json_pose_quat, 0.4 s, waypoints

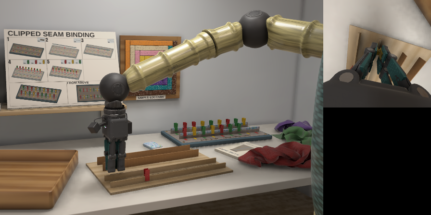R 642 357 835, 0 0 -100, 100 -1 0, 12. Base. Camera -306 699 1200, 87 -46 -19, -46 -89 2
{"arm": {"position": [0.642, 0.357, 0.835], "rotation": [0.003, -0.711, -0.703, 0.000], "gripper": 0.012}, "base": [0.000, 0.000, 0.000]}

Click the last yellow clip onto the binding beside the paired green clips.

{"arm": {"position": [0.661, 0.298, 0.879], "rotation": [0.000, -0.713, -0.701, 0.002], "gripper": 0.000}, "base": [0.000, 0.000, 0.001]}
